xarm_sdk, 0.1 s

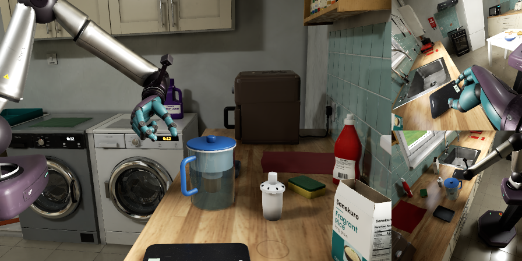R 491 -82 244, 45 -68 -57, -82 -58 4, 27, tips 15 17 124, 15 76 125, 6 44 74, -10 40 66, -21 39 60. Base. Camera 488 -849 438, 10 97 -24, 99 -11 -4
arm.set_servo_cartesian([491.1, -82.4, 244.2, 176.2, -54.9, -51.6])
arm.set_gripper_position(243)
arm.move_thumb(14.8, 17.3, 124.1)
arm.move_index(14.8, 76.1, 125.2)
arm.move_middle(6.1, 43.5, 74.2)
arm.move_ring(-9.9, 40.2, 66.4)
arm.move_little(-21.1, 39.1, 59.7)
base.move(0.0, 0.0, 0.0)

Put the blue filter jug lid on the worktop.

arm.set_servo_cartesian([502.2, -62.1, 245.0, 175.0, -52.1, -37.6])
arm.set_gripper_position(249)
arm.move_thumb(14.4, 17.3, 124.4)
arm.move_index(15.5, 75.9, 125.4)
arm.move_middle(6.3, 43.5, 74.7)
arm.move_ring(-10.0, 40.9, 66.0)
arm.move_little(-20.8, 39.2, 59.8)
